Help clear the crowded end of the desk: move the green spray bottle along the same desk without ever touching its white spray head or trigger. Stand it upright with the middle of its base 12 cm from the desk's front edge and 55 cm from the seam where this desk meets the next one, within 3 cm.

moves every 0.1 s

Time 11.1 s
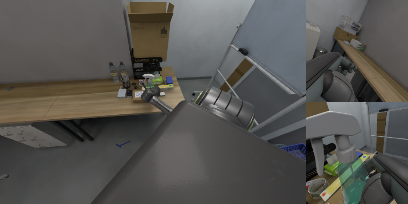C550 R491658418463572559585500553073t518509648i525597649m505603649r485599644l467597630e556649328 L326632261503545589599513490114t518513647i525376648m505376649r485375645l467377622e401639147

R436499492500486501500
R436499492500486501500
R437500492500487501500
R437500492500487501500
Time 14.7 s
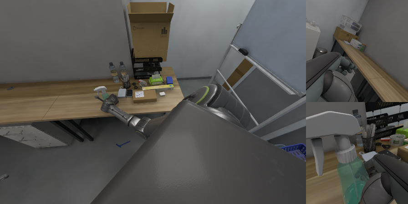C550 R395679407438572532546500589076t518507648i525598649m505603649r485599645l467597630e490642320 L327632261504545589599512490114t518513647i525376648m505376649r485375645l467377622e402639147

Rt501500500i500501500m500501500r500501499l500502500
Ri500501500m500502500r500502500l500502500
Rt500496500i500506500m500505500r500505500l500505500
R502498499t499492500i500512500m500508500r500511500l500510499
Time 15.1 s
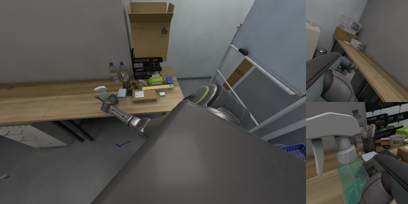C550 R395679407438572532546500589080t519506648i525600649m505606649r485602644l467600630e490642320 L327632261503545589599512490114t518513647i525376648m505376649r485375645l467377622e402639147

R507497497t499489500i500514500m500510500r500513500l500513497
R514496493t499490500i500512500m500511500r500512500l501511496
R524493488t500491500m500510500r500510500l500511495
R533490484t500495500i500507500m500506500r500507500l500508496
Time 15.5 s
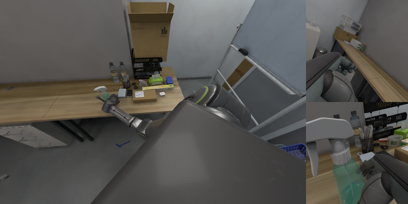C550 R399678405438572532546500589107t518493648i525616649m504619649r485617644l468613627e493644317 L327632261504545589599512490114t518513647i525376648m505376649r485375645l467377622e402639147

R540485480m500502500l499508497
R545481477r500502500
R546477477
R545475478
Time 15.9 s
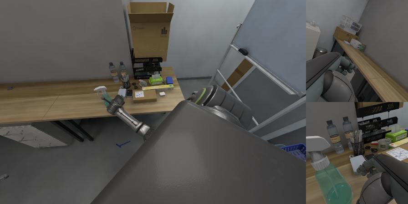C550 R414672397438572532546500589113t518490648i525621649m504621649r485621645l467620624e505652308 L327632261504545589599512490114t518513647i525376648m505376649r485375645l467377622e402639147

R536478483
R527482487
R515489493
hold
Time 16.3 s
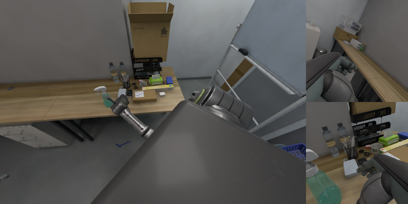C549 R423664392438571532546500589113t518490648i525621649m504621649r485621645l467620624e510653302 L326630262504545589599513489114t518513647i525376648m505376649r485375645l467377622e400638147

hold
R501499500
hold
hold
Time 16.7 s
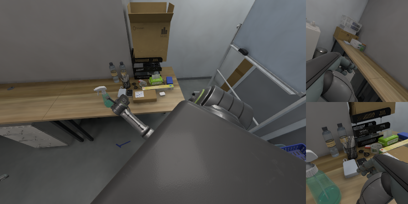C550 R424665392438572532546500589113t518490648i525621649m504621649r485621645l467620624e512655303 L327632261504545589599512490114t518513647i525376648m505376649r485375645l467377622e402639147

hold
hold
hold
hold
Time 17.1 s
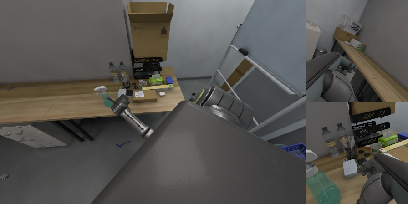C550 R424665392438572532546500589113t518490648i525621649m504621649r485621645l467620624e512655303 L327632261503545589599512490114t518513647i525376648m505376649r485375645l467377622e402639147

done
